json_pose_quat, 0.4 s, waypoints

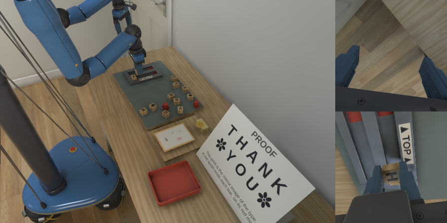R 487 -140 76, 12 9 -99, -29 -95 -12, 27. L 612 143 159, 9 -4 -100, -93 -35 -7, 94. Camera -132 -1029 817, 49 52 -70, 73 -68 0
{"right": {"position": [0.487, -0.140, 0.076], "rotation": [0.055, -0.986, 0.148, -0.051], "gripper": 0.027}, "left": {"position": [0.612, 0.143, 0.159], "rotation": [0.008, -0.822, 0.568, -0.048], "gripper": 0.094}}

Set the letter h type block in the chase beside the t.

{"right": {"position": [0.484, -0.139, 0.060], "rotation": [0.052, -0.986, 0.147, -0.065], "gripper": 0.000}, "left": {"position": [0.612, 0.143, 0.160]}}
